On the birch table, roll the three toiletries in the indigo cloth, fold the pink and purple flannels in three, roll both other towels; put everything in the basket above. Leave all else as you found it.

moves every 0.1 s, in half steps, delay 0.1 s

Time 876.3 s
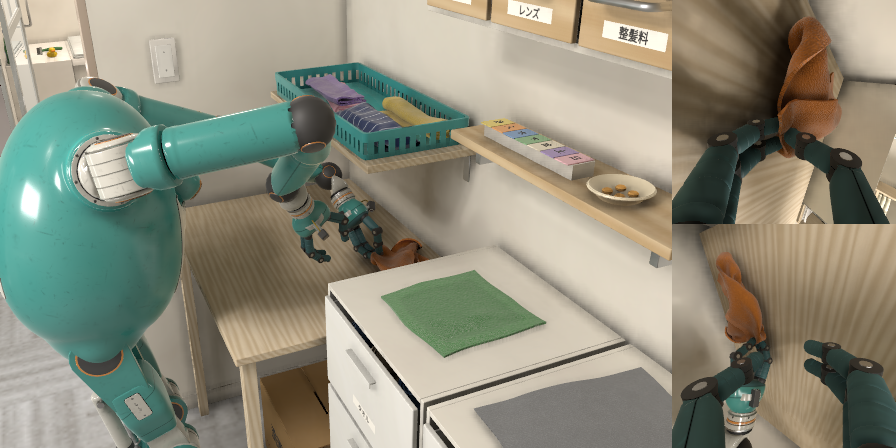C526 R495687610537583542421552468041t500470645i512528647m488529647e488589530 L522707642552567447547426452000t500508643i512491645m488492645e423641686

R466464446514486531500t500505499i500495499m500495499 L439442511500492500500
R473468454513490528500t500502500i500498500m500498500 L438442510501494503500
R480478464510494525500t500503500i500497500m500497500 L442448506502496505500
R483482470509494522500t500501501 L444450507502498505500
R483484470510494520500t500503500i500498500m500497500 L442448506502498505500
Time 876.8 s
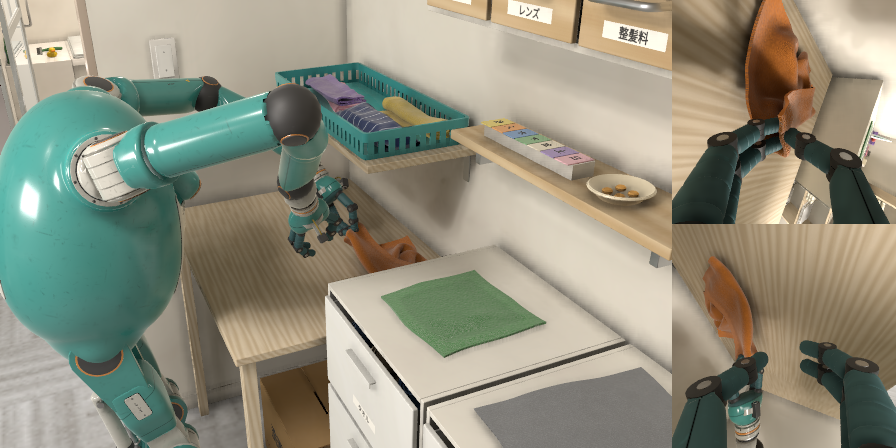C526 R487679598511583554413534465033t500474645i512525646m488525646e482579512 L506692645554569451551427453000t500508643i512491645m488492645e414618703

R485484471510494520500t500501500i500499500m500499500 L440448505503496504500
R490486475510496520500t500504499i500497499m500497499 L444450502505496504500
R496488485510498516500t500500501i500499500m500499500e486462520 L455460501
R496492489507498512500t500505499i500497499m500497499e494488504 L466470502502498505500
R494496490505496513500t500510497i500493498m500492498e498500490 L471474502
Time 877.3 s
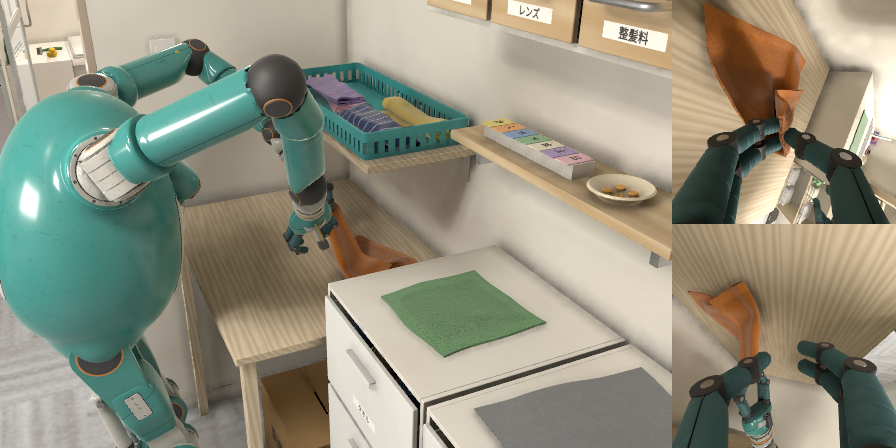C526 R484675592496579562409523465028t500477645i512522646m488522646e478569513 L492680646553572455555431453000t500508643i512491645m488492645e408597707

R496496489507496514500t500501500i500500501m500500501e499506484 L470468499503498504500
R498496490508496517500t500497501e501510485 L465460499503498504500
R498496495508496517500 L463456498501492507500
R499498497507498512500 L464458496495484515500
R500496500506498510500 L467456495491478520500
